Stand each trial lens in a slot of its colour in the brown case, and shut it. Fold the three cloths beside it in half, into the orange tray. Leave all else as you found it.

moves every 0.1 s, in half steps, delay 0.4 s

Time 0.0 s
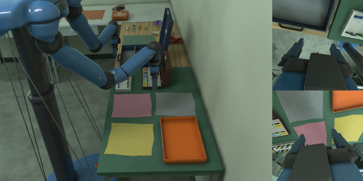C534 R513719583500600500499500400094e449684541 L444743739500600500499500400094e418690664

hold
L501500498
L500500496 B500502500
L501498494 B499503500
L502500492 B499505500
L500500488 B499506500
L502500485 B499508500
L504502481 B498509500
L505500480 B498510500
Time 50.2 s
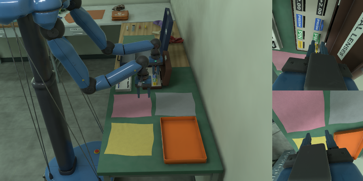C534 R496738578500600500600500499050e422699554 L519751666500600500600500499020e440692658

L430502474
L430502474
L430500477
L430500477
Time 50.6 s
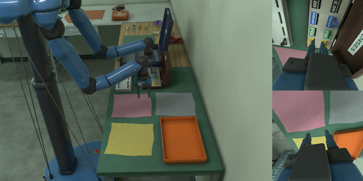C534 R496738578500600501600500499050e423699554 L506748662500600500600500499020e428698656

L429500476
L429502476
L431504475
L437510478
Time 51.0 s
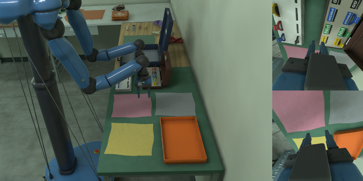C534 R496738578500600501600500499050e422699554 L490748657500600500600500499020e413703654

L453526485
L474540490
L489542496
L496538500
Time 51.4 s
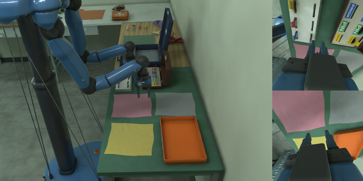C534 R496738578500600501600500499050e423699554 L475748651500600500600500499020e398704653

L500530500
L500520500
L500508500
hold
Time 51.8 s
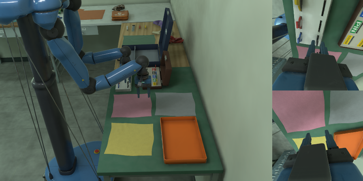C534 R496738578500600500600500499050e422699554 L469757649500600500600500499020e390704653

hold
L500500500
hold
L500500500
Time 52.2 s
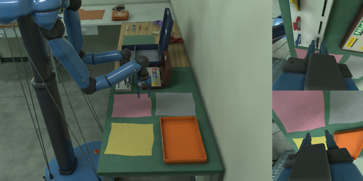C534 R496738578500600500600500499050e422699554 L469760649500600500600500499020e390704653

hold
hold
L500500500500500500497
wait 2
L500500500500500500497
hold
L500498500500500500497
hold
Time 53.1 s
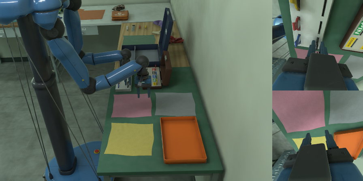C534 R496738578500600500600500499050e422699554 L469761649500600500600500499017e390704653

L500500500500500500497
hold
L500500500500500500497
hold
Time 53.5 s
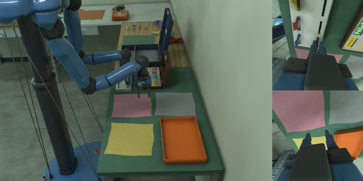C534 R496738578500600500600500499050e422699554 L469761649500600500600500499012e390704653

hold
hold
hold
L500490500500500500506
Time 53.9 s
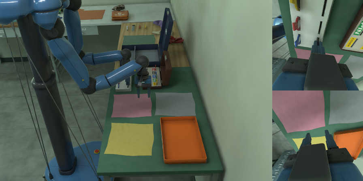C534 R496738578500600500600500499050e422699554 L469761649500600500600500499004e390704653

L500482500
L500472500
L502464501
L505454503
L511452509
L529462525
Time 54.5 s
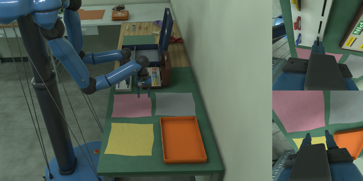C534 R496738578500600500600500499050e422699554 L469759649500600500600500499004e390704653

L547476540
L554490546
L558498548
L558498548
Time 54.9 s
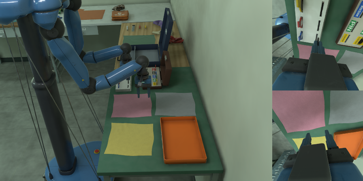C534 R496738578500600501600500499050e422699554 L471749650500600500600500499004e392704653

L558498548
L558498548
L556498547
L558498548
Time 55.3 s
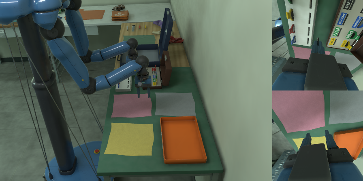C534 R496738578500600501600500499050e422699554 L482746660499600500600501499004e405704654

L558500548
L558500548
L558498548
L556496547
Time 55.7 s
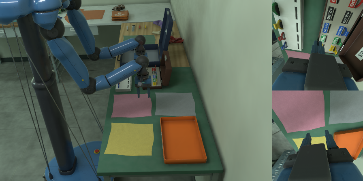C534 R496738578500600501600500499050e422699554 L495746671499600500600501499004e418701657

L554498546
L549502543
L542508535
L529518523
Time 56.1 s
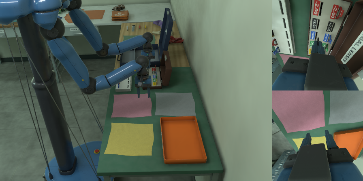C534 R496738578500600500600500499050e422699554 L508746682499600500600501499004e432696662

L512526511
L503526504
L500520500
hold
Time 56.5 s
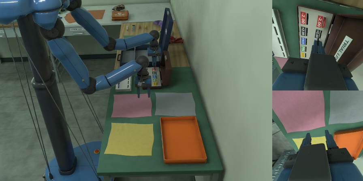C534 R496738578500600500600500499050e422699554 L519747692499600500600501499004e443689668

hold
hold
hold
hold
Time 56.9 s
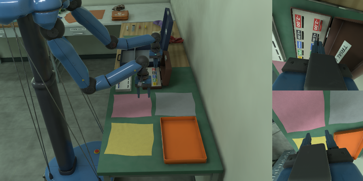C534 R496738578500600500600500499050e422699554 L521753693500600500600500499004e445688669

L500502500
L500506500
L500510500
L500510500
L500508500
L500510500
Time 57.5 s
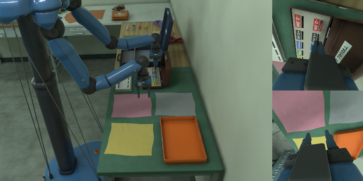C534 R496738578500600500600500499050e422699554 L521753693500600500600500499004e445688669

L500510500
L500510500
L500510500
L500510500
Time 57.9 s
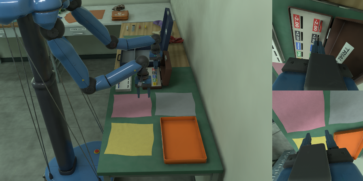C534 R496738578500600500600500499050e422699554 L521755693500600500600500499004e446687669

L500508500
L498508499
L498506499
L500504500
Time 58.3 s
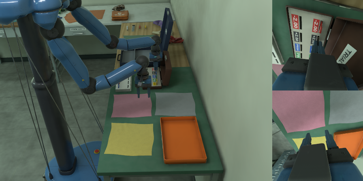C534 R496738578500600500600500499050e422699554 L521758693500600500600500499004e446687669

L500504500
hold
hold
hold
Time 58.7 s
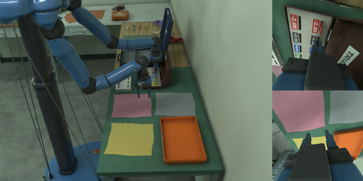C534 R496738578500600500600500499050e422699554 L521760693500600500600500499004e446687669

L498498499500500500516
hold
L500500500
hold
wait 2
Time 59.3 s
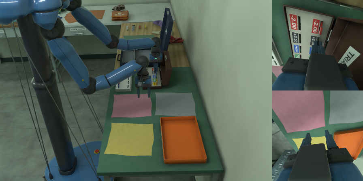C534 R496738578500600500600500499050e422699554 L521760693500600500600500499004e446687669

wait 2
L500492500
L498482499
L498474499
L497468501
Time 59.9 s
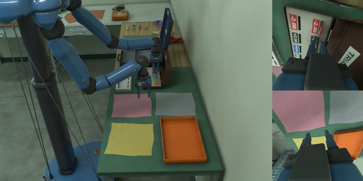C534 R496738578500600500600500499050e422699554 L521760693500600500600500499020e446687669

L495460502
L485458503
L463470505
L443482507
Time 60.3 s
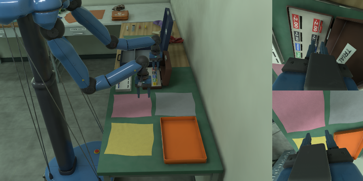C534 R496738578500600500600500499050e422699554 L521756693500600500600500499020e446687669

L431492509
L426498509
L424502508
L423502510
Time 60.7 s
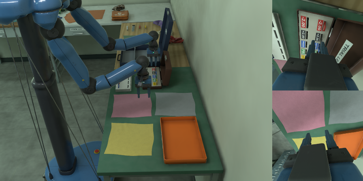C534 R497738578500600501600500499050e422699554 L515749694500600500600500499020e441690668

L424500508
L426500509
L425500511
L423500510
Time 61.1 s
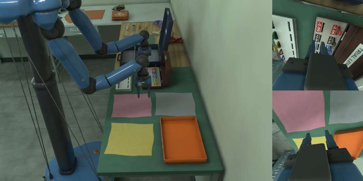C534 R496738578500600501600500499050e422699554 L499748696500600500600500499020e427698666

L424502508
L426502509
L426500509
L426500509
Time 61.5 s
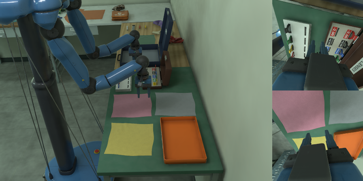C534 R496738578500600501600500499050e422699554 L482748698500600500600500499020e414702662

L431506509
L439514507
L459528504
L478540502
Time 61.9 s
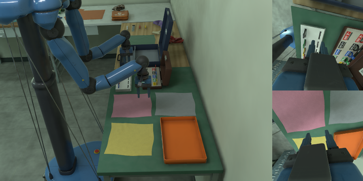C534 R496738578500600501600500499050e422699554 L465748700500600500600500499020e401704657

L492542502
L499534502
L500526500
L500518500
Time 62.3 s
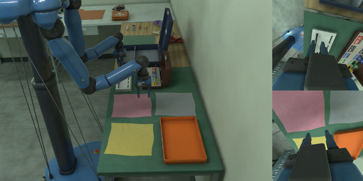C534 R496738578500600501600500499050e422699554 L454753701500600500600500499020e393704651

L500508500
hold
hold
hold
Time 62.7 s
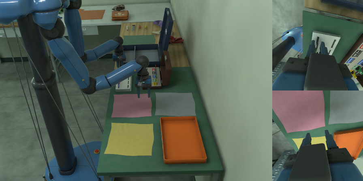C534 R496738578500600500600500499050e422699554 L453760701500600500600500499020e392704650

L500500500500500500497
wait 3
L498500499500500500497
hold
L500498500500500500497
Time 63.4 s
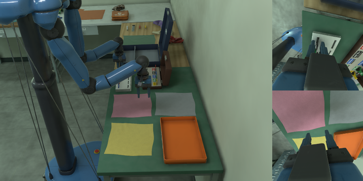C534 R496738578500600500600500499050e422699554 L454761701500600500600500499020e392704650

hold
L500500500500500500497
hold
L500500500500500500497
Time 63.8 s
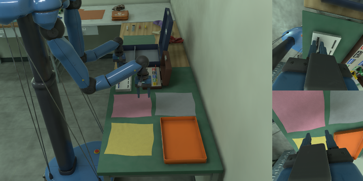C534 R496738578500600500600500499050e422699554 L453761701500600500600500499014e392704650

hold
hold
hold
L500490500
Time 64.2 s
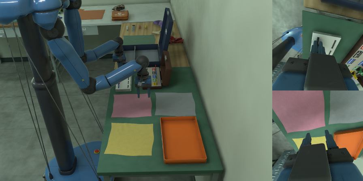C534 R496738578500600500600500499050e422699554 L453761701500600500600500499006e392704650

L500480500500500500506
L500470500
L501462498
L510452499
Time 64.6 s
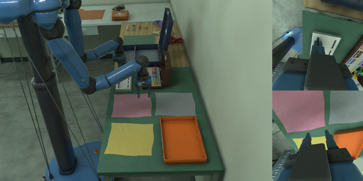C534 R496738578500600500600500499050e422699554 L453760701500600500600500499004e392704650

L523448497
L542462494
L560482490
L570494489
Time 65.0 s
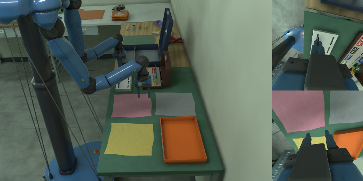C534 R496738578500600500600500499050e422699554 L454753701500600500600500499004e392704651

L573498488
L571500487
L570498489
L570498489
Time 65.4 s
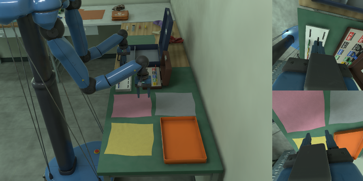C534 R496738578500600500600500499050e422699554 L465746699499600500600501499004e399704655

L571498487
L571500487
L570500489
L568502490
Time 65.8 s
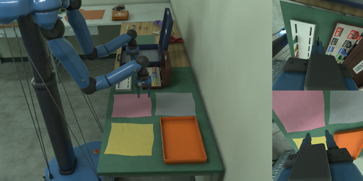C534 R496738578500600500600500499050e422699554 L481746697499600500600501499004e410703661

L560506490
L541516493
L521528496
L507528499
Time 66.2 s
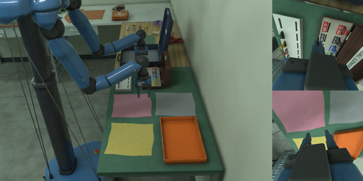C534 R496738578500600500600500499050e422699554 L497746694499600500600501499004e422699664

L500520500
L498510499
hold
hold
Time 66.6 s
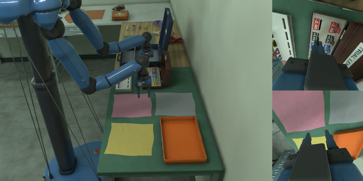C534 R497738578500600500600500499050e422699554 L505751693499600500600501499004e430696666

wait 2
L499502502
L499506502
L500508500
L498508499
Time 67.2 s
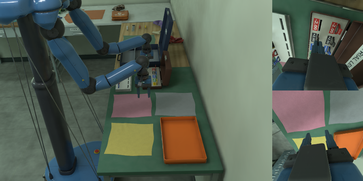C534 R496738578500600500600500499050e422699554 L505753693500600500600500499004e430697666

L498510499
L500510500
L500510500
L500510500
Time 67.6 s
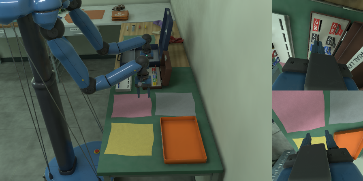C534 R496738578500600500600500499050e422699554 L505754693500600500600500499004e430697666

L500510500
L500510500
L500510500
L498508499
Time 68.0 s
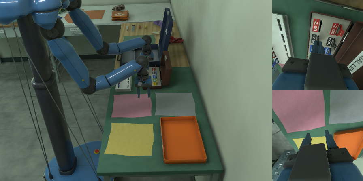C534 R496738578500600501600500499050e422699554 L505757693500600500600500499004e430697666

L498506499
L500506500
hold
hold
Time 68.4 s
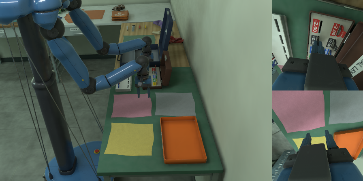C534 R496738578500600500600500499050e422699554 L505759693500600500600500499004e430696666

hold
L500500500501500498516
hold
hold
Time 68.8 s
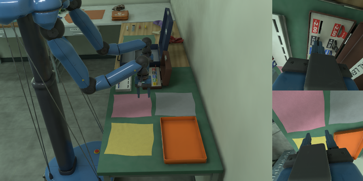C534 R496738578500600500600500499050e422699554 L505760693500600500600500499004e430696666

hold
hold
hold
hold
hold
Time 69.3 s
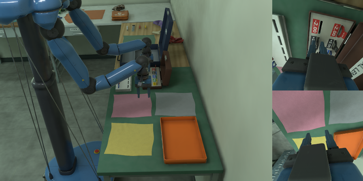C534 R496738578500600500600500499050e422699554 L505761693500600500600500499020e430697665

L498490499
L498480499
L500470500
L497462501
L485456498
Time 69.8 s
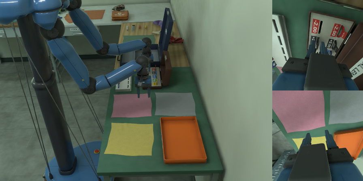C534 R496738578500600500600500499050e422699554 L505761693500600500600500499020e430697665

L467456498
L447472496
L430490493
L422498493
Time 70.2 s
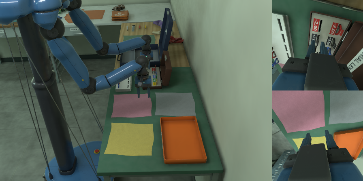C534 R496738578500600500600500499050e422699554 L504754693500600500600500499020e429697665

L422500493
L422502493
L422502493
L422500493
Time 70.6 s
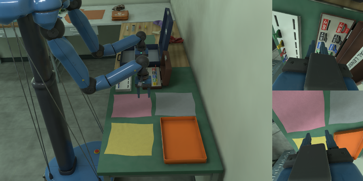C534 R496738578500600501600500499050e422699554 L494748692501600501600499499020e420701663

L423500494
L423502494499500502500
L426506493
L441522495
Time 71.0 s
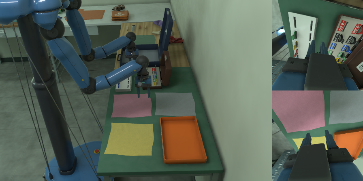C534 R496738578500600501600500499050e422699554 L476748690501600500600499499020e404704657

L461540496
L480544498
L494542499
L500532500
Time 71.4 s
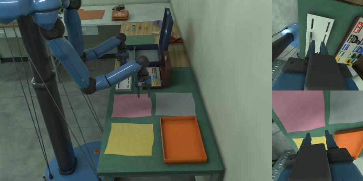C534 R496738578500600501600500499050e422699554 L459748689500600500600500499020e390704650

L500520500
L500510500
hold
hold
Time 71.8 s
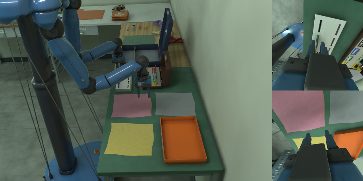C534 R496738578500600501600500499050e422699554 L453758688500600500600500499020e385704647

hold
L500500500500500500497
hold
hold
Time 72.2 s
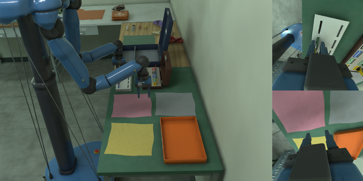C534 R496738578500600500600500499050e422699554 L453761688500600500600500499020e385704647

hold
L500498500500500500497
hold
L500500500500500500497
hold
L500500500500500500497
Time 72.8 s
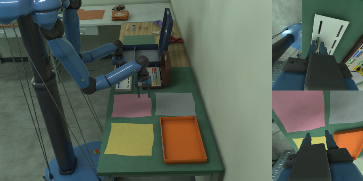C534 R496738578500600500600500499050e422699554 L453761688500600500600500499017e385704647

hold
L500498500500500500497
hold
hold
